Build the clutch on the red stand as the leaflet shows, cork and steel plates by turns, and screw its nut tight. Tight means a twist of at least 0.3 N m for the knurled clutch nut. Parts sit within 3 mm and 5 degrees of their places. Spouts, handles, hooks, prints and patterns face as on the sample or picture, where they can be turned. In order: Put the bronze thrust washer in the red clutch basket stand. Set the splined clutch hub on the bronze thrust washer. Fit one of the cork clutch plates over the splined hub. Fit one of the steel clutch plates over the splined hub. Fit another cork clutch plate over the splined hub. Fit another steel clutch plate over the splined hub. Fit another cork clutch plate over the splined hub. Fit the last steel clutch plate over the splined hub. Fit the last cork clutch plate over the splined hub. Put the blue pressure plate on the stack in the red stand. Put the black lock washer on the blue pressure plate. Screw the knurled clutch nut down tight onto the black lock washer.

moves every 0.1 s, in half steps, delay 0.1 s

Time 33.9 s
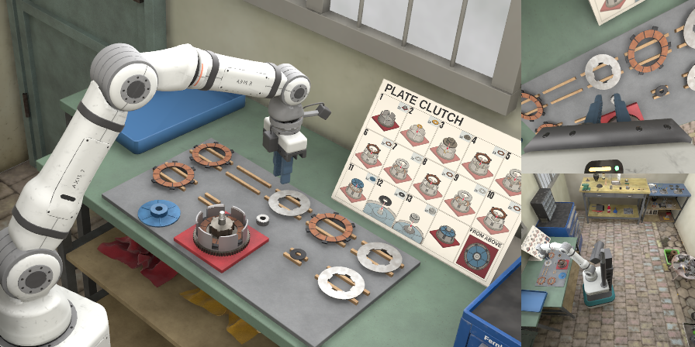C536 R525771619500600500549500413021e450685571

R524558521502492499500
R512556511502494499500
R503548503500496500500
R500536500500496500500
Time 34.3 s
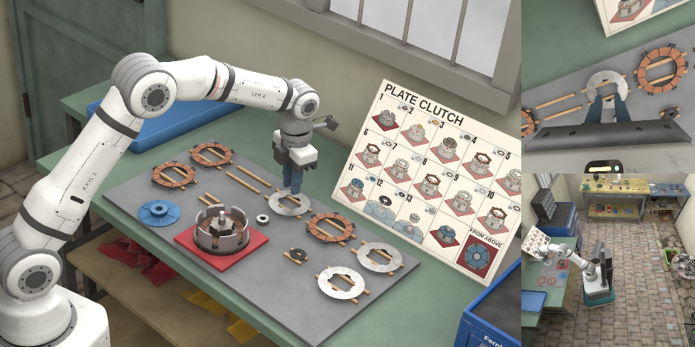C536 R528783622500600500553500415021e456690575

R500520500
hold
hold
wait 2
R500508500500498500500
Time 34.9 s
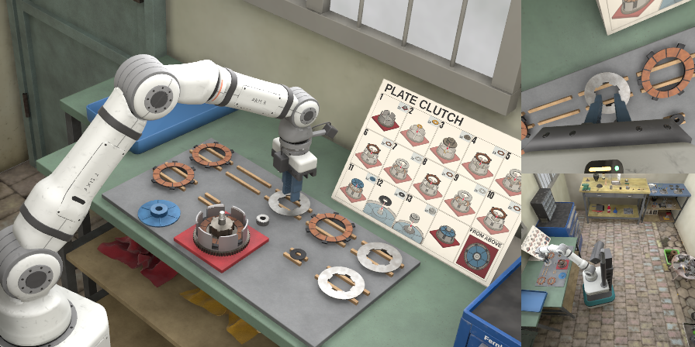C536 R528785622500600500554500416021e457691575

R498516501500496500500
R498522501
R498520501500498500500
R498518501
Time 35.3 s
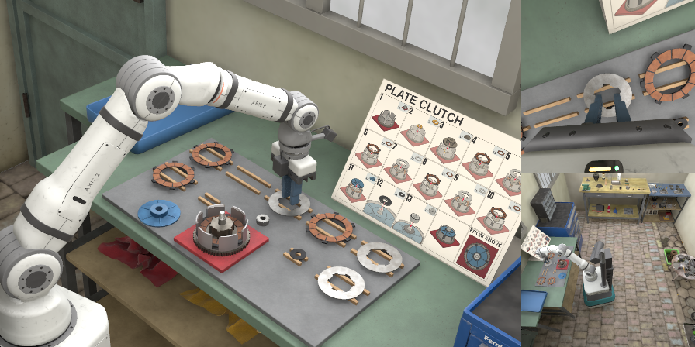C536 R528789623500600500555500417021e457692576

R498514501
R500508500
hold
hold
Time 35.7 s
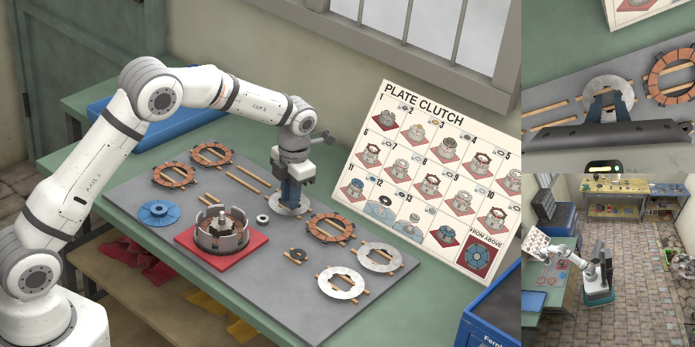C536 R528791623500600500555500417021e458693576

hold
R500498500500500500510
hold
hold
R498500501
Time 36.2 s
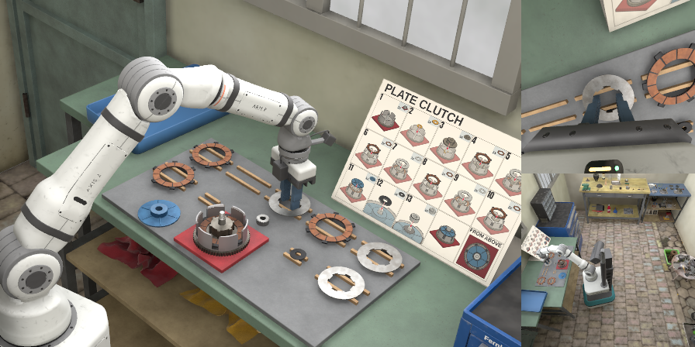C536 R528791622500600500555500417028e458693576

hold
R498498501
R500496500
R500482500
R500462500
